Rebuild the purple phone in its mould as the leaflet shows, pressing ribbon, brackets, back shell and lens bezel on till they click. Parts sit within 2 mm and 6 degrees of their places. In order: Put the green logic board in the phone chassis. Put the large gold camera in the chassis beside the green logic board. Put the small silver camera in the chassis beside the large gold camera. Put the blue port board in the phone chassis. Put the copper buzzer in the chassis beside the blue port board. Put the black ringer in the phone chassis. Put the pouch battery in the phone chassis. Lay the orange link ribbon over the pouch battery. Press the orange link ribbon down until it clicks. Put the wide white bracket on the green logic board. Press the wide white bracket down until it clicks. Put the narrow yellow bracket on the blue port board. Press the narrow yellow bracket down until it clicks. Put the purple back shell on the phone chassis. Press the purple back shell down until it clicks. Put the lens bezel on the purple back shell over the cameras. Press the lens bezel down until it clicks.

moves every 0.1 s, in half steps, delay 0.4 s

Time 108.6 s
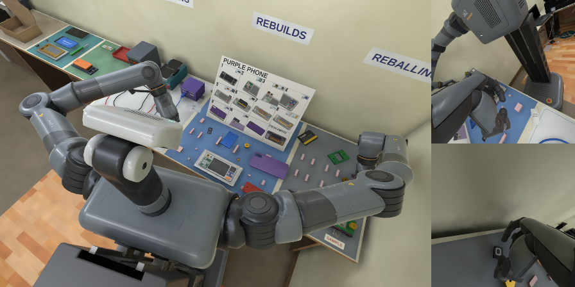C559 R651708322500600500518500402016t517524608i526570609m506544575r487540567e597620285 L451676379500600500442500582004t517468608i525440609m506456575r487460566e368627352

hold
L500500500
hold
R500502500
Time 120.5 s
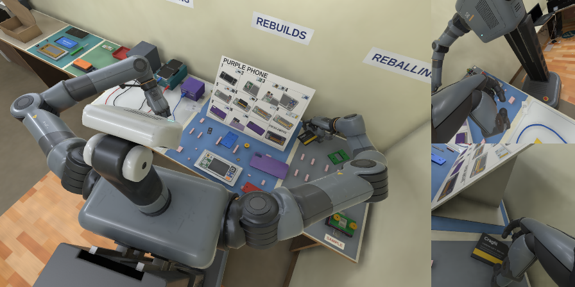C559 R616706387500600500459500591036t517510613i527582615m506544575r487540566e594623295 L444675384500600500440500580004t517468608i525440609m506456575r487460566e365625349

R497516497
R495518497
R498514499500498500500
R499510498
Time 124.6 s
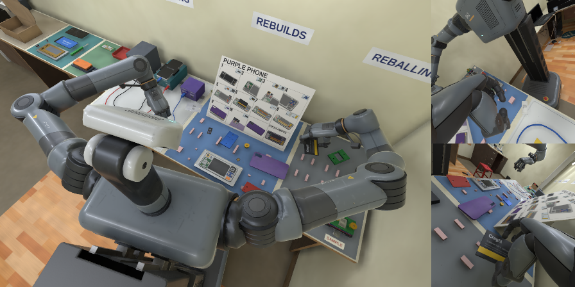C559 R606694365500600501404500526032t517513610i527580611m506545564r487542557e596615288 L444675384500600500440500580004t517468608i525440609m506456575r487460566e365625349

R447492470498424501500
R447492470498422501500e492480517
R445494473498422501500e490476517
R446496475498424501500
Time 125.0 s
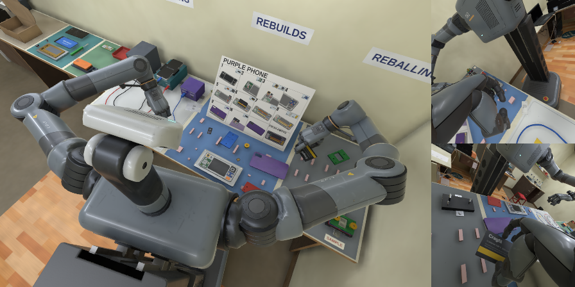C559 R595691357501600501405501469032t517513610i527580611m506545564r487542557e595613291 L444675384500600500440500580004t517468608i525440609m506456575r487460566e365625349

R446496475498424501500
R446496475498424501500
R444498477498424501500
R444498477500424500500
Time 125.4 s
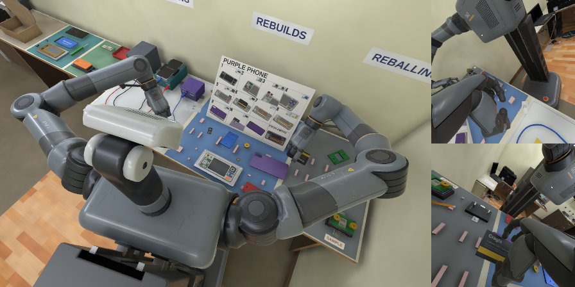C559 R584690351500600501437501422032t517513610i527580611m506545564r487542557e593608294 L444675384500600500440500580004t517468608i525440609m506456575r487460566e365625349

R445500479500424500500
R445500479498426501500e485480522
R443502480498426501500
R442502482498426501500
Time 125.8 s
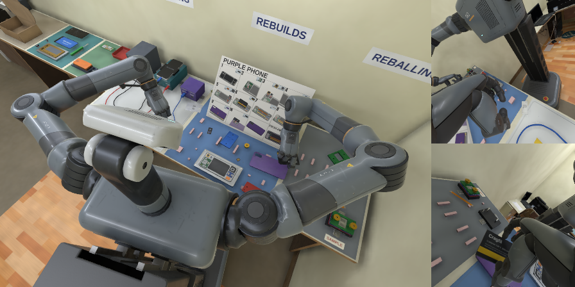C559 R572689346500600500490500400032t517513610i527580611m506545564r487542557e592605296 L444675384500600500440500580004t517468608i525440609m506456575r487460566e365625349

R442504482501424502500
R442504484501424502500
R442506484500426500500
R441506487500426500500e474488536
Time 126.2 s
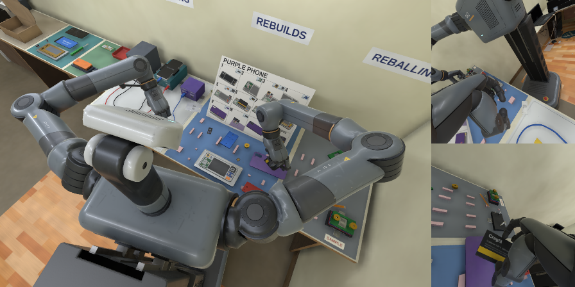C559 R560690341500600500546500411032t517513610i527580611m506545564r487542557e589602300 L444675384500600500440500580004t517468608i525440609m506456575r487460566e365625349

R439508489500426500500e471486539
R440510491498426501500e469490541
R438512491498424501500e465494542
R436514494501424502500e463494541
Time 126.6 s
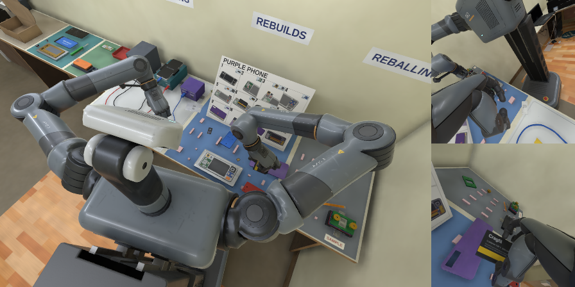C559 R547691338500600500587500450032t517513610i527580611m506545564r487542557e585600306 L444675384500600500440500580004t517468608i525440609m506456575r487460566e365625349

R435516498501426502500
R433520505500426500500
R427528513501426502500
R425534522501430502500t502506499r500501499
